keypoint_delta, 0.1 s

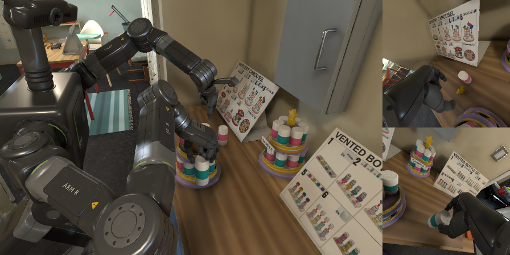R 23 432 522, 0 100 1, 100 0 2, 22, tips 15 21 124, 16 71 125, 6 44 63, -10 41 57, -22 41 52. L 74 462 850, -1 100 0, -26 -1 -96, 36, tips 15 -11 124, 15 -82 126, 6 -44 74, -10 -40 66, -22 -40 59. Base. Camera 675, -1 53 85, 100 2 0

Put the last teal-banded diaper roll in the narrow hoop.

R482467547515501500485501496t501514498i501486497m500500500r500500500l501500500 L533533534496501509508500495i500500500m500500500r500500500l500500501
